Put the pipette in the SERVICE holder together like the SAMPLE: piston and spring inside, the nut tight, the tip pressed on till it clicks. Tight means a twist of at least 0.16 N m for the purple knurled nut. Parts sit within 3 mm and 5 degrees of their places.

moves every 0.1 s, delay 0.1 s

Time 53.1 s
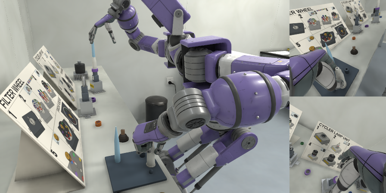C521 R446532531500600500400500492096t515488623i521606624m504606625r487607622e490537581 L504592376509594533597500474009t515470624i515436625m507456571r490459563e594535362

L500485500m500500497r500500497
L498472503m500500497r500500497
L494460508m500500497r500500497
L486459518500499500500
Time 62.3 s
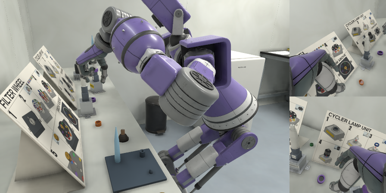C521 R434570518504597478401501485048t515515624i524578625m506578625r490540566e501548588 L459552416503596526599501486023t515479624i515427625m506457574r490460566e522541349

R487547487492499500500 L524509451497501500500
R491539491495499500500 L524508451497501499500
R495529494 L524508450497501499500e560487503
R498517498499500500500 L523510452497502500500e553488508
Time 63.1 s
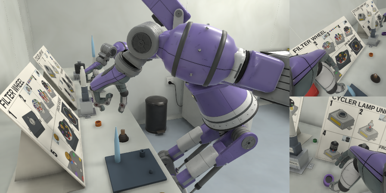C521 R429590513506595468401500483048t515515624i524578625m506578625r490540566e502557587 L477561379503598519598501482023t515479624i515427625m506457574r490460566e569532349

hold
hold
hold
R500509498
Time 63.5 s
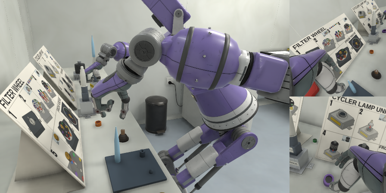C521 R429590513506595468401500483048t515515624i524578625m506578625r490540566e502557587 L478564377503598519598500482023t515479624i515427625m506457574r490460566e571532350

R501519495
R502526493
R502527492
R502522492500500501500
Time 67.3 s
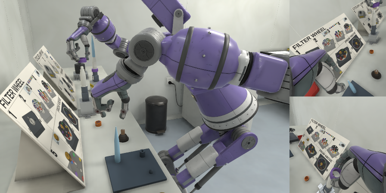C521 R432544474522595477429500430029t515523625i523568625m506568625r490542556e469544555 L478564377503598519598500482023t515479624i515427625m506457574r490460566e571532350

R500507495
hold
R500501500 L501500500
hold
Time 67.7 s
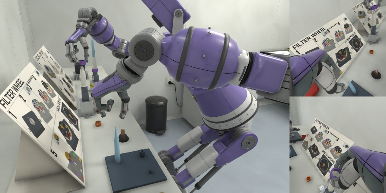C521 R432546472524595478431500427029t515523625i523568625m506568625r490542556e467545552 L478564377503598519598500482023t515479624i515427625m506457574r490460566e571532350

R500501500
R500506501499500501500
R499512501
R499516501
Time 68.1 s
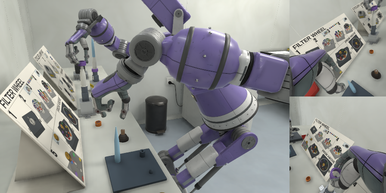C521 R432547472523595477431499427029t515523625i523568625m506568625r490542556e467546553 L478564377503598519598500482023t515479624i515427625m506457574r490460566e572532350

R500517500
R500516500
R500514500
R500508500
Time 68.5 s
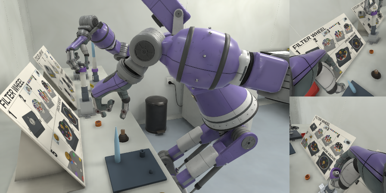C521 R432554472523595477431499427029t515523625i523568625m506568625r490542556e469550554 L478564377503598519598500482023t515479624i515427625m506457574r490460566e572532350

hold
hold
R500500500
R500502500
R500505500
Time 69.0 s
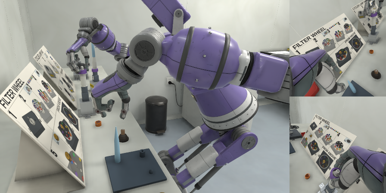C521 R432556472523595477431499427029t515523625i523568625m506568625r490542556e469551555 L478564377503598519598500482023t515479624i515427625m506457574r490460566e572532350

R500506500
R500506500
R500505500
R500505500
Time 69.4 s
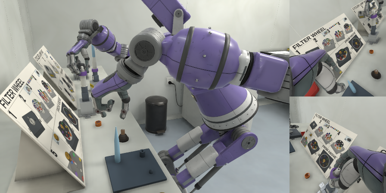C521 R432558472523595477431499427029t515523625i523568625m506568625r490542556e470553555 L478564377503598519598500482023t515479624i515427625m506457574r490460566e572532350

R500506500
R500506500
R500505500
R500505500
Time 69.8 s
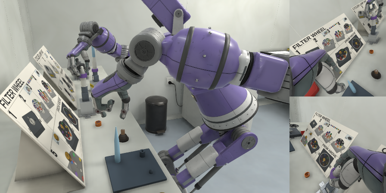C521 R431560472523595477431499427029t515523625i523568625m506568625r490542556e470554556 L478564377503598519598500482023t515479624i515427625m506457574r490460566e572532350

R500506500
R500506500
R500506500
R500506500
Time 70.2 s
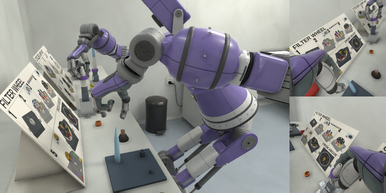C521 R432563472523595477431499427029t515523625i523568625m506568625r490542556e471555556 L478564377503598519598500482023t515479624i515427625m506457574r490460566e572532350

R500506500t500512497i500494498r499501500
R500505500
R500505500
R500506500
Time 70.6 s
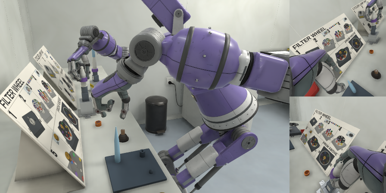C521 R432565472523595477431499427029t515523624i524568625m506568625r489543556e471556556 L478564377503598519598500482023t515479624i515427625m506457574r490460566e572532350

R500506500
R500505500
R500505500
R500506500
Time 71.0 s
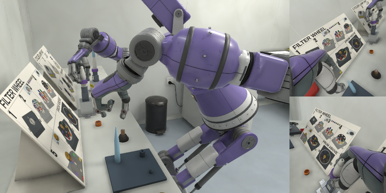C521 R432567472523595477431499427029t515523624i524568625m506568625r489543556e472558557 L478564377503598519598500482023t515479624i515427625m506457574r490460566e572532350

R500506500
R500506500
R500505500
R500505500
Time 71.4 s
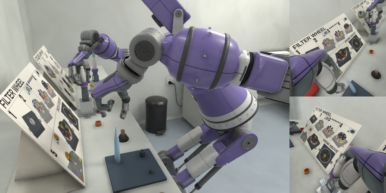C521 R432570472523595477431499427029t515523624i524568625m506568625r489543556e472559557 L478564377503598519598500482023t515479624i515427625m506457574r490460566e572532350

R500504500
R500503500
R500500500
Rt502512497i499494499
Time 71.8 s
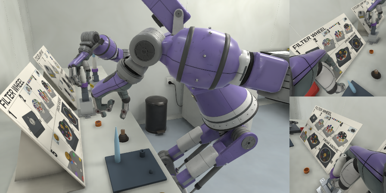C521 R432571472523595477431499427029t515524624i524568625m506568625r489543556e473560558 L478564377503598519598500482023t515479624i515427625m506457574r490460566e572532350

hold
Rm499494498
Ri499493499
hold
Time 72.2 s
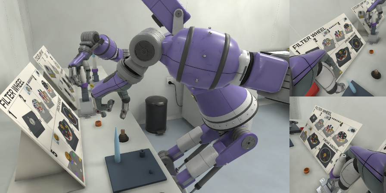C521 R432571472523595477431499427029t516524624i524568625m506568625r489543556e473560557 L478564377503598519598500482023t515479624i515427625m506457574r490460566e572532350

hold
hold
R501500501
R501501501
R500502500
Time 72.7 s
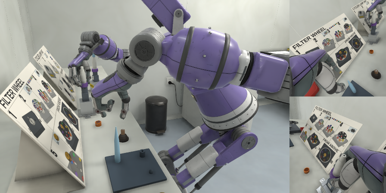C521 R432571472523595477431499427029t516524624i524568626m505568625r489543556e473560558 L478564377503598519598500482023t515479624i515427625m506457574r490460566e572532350

R500503500t501513497i499492498
R500503500t501514497
R500503500m500494498
R500503500
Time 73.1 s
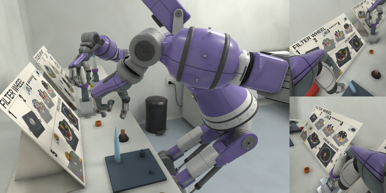C521 R432572472523595477431499427029t516524624i525568626m505568625r489543556e473560558 L478564377503598519598500482023t515479624i515427625m506457574r490460566e572532350

hold
R500500500t501516496i498491498m500493498
hold
hold
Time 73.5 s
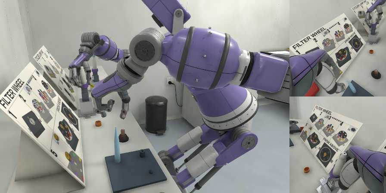C521 R432572472523595477431499427029t516524624i524568626m505567625r489543556e473560558 L478564377503598519598500482023t515479624i515427625m506457574r490460566e572532350

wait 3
R500500500500502500500
R501501501500508500500
R501501501500513500500
R501501501500517500500
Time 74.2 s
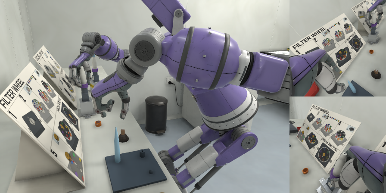C521 R432572473521595475426498433029t515524624i524568626m505567625r489543556e473560559 L478564377503598519598500482023t515479624i515427625m506457574r490460566e572532350

R501500500500519500500
R501501500500520500500
R501501501500520500500t501515497i499492498m501493498
R501501501500520499500
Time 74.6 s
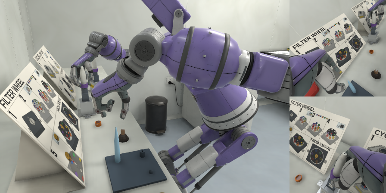C521 R432572473513595470411498455029t515524624i524568626m505568625r489543556e474560560 L478564377503598519598500482023t515479624i515427625m506457574r490460566e572532350

R501501500500520499500
R501501500500520500500
R501501500501520500500
R501501500501519500500
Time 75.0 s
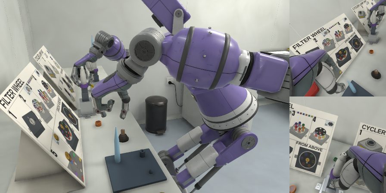C521 R432572473504594467402498482029t514524624i524567626m507568625r489543556e474560559 L478564377503598519598500482023t515479624i515427625m506457574r490460566e572532350

R501501500500519500500
R501501500500520500500t503515497
R501500500500520500500
R501501499500520500500
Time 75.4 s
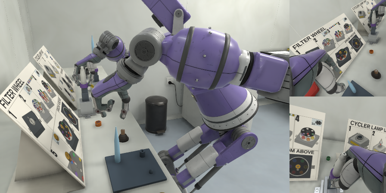C521 R432572473495594468401498511029t514524624i524567626m507568625r489543556e471559555 L478564377503598519598500482023t515479624i515427625m506457574r490460566e572532350

R501501499500520500500
R501501500501519499500
R501501500501519499500
R501501499500520500500t503515497
